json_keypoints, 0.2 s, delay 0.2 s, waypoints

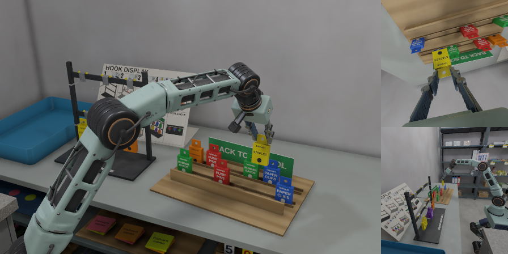R 665 -310 215, 58 -5 -81, 6 100 -2, 34. Base. Camera -437 -622 780, 81 41 -43, 45 -89 -1
{"arm": {"points": [595.5, -304.3, 312.1, 663.8, -337.6, 215.4, 666.8, -283.3, 214.1]}, "base": [0.0, 0.0, 0.000]}

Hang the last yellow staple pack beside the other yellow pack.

{"arm": {"points": [576.0, -203.6, 314.1, 639.7, -233.0, 213.8, 641.7, -185.5, 212.5]}, "base": [0.0, -0.2, 0.000]}
